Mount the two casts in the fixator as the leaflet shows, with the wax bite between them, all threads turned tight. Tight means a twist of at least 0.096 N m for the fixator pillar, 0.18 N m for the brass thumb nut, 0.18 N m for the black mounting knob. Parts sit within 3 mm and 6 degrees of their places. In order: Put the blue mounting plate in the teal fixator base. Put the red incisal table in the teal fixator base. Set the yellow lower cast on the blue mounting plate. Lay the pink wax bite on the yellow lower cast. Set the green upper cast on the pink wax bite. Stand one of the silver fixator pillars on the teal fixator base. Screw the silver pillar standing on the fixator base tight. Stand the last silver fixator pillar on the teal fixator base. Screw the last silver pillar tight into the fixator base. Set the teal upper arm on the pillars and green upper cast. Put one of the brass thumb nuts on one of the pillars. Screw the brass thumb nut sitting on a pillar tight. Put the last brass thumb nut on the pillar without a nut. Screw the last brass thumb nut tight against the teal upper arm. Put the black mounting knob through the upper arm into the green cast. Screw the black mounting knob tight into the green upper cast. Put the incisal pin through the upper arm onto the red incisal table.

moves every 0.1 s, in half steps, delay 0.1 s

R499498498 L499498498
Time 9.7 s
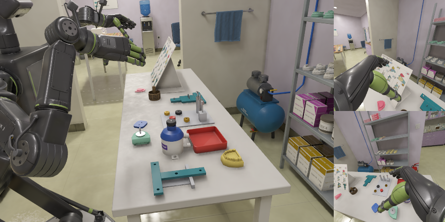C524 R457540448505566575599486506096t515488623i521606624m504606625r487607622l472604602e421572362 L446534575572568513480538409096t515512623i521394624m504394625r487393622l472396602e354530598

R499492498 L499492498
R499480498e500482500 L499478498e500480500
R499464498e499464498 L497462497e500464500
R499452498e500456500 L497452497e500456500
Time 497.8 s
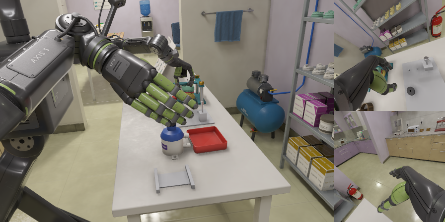C524 R497541361571564529538500408096t515488623i521606624m504606625r487607622l472604602e427538305 L507593519501600500415501447044t515483624i524423626m506424626r490460566l479461560e425549556

L468550464498464501500
L472554471498466501500e527526476
L482554484500478500500e517520483
L492548493500492500500
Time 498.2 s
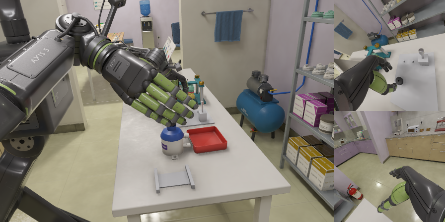C524 R497541361571564529538500408096t515488623i521606624m504606625r487607622l472604602e427538305 L500604512500600500431500427044t515483624i524423626m506424626r490460566l479461560e431555551

L497528500
hold
hold
hold
L498508504
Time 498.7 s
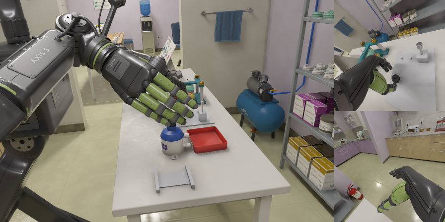C524 R497541361571564529538500408096t515488623i521606624m504606625r487607622l472604602e427538305 L500610511500600500432500426044t515483624i524423626m506424626r490460566l479461560e431557550

L496520508
L496532508
L497536505
L497532503
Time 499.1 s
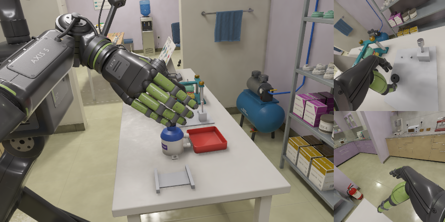C524 R497541361571564529538500408096t515488623i521606624m504606625r487607622l472604602e427538305 L500614513500600500432500426044t515483624i524423626m506424626r490460566l479461560e430559550

L498524501501500502500
L498512501
hold
hold
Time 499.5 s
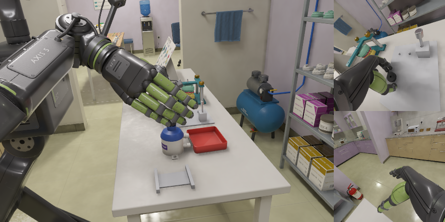C524 R497541361571564529538500408096t515488623i521606624m504606625r487607622l472604602e427538305 L500620513499600500432500426044t515483624i524423626m506424626r490460566l479461560e430561550

L497498500
hold
hold
L498500501
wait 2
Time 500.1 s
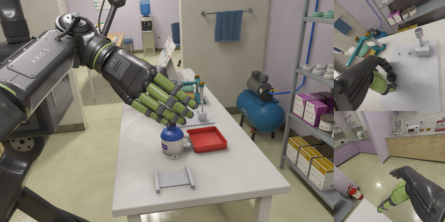C524 R497541361571564529538500408096t515488623i521606624m504606625r487607622l472604602e427538305 L499620513499600500432500426044t515483624i524423626m506424626r490460566l479461560e430562550

hold
Lt500495500i500506500m500506500
hold
L500498500t500495500i500507500m500506500
Lt500496500i500507500m500506500
Lt500496500i500507500m500506500
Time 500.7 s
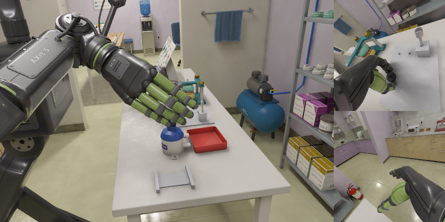C524 R497541361571564529538500408096t515488623i521606624m504606625r487607622l472604602e427538305 L500620513499600500432500426034t515478624i524430626m506430626r490460566l479461560e430562550

Lt500496500i500507500m500506500
Lt499500500i500507500m500501500
Lt500495499i500503499m500502499r500500499l500500499
Lt501488498i499504498m500504498r500500497l500499498
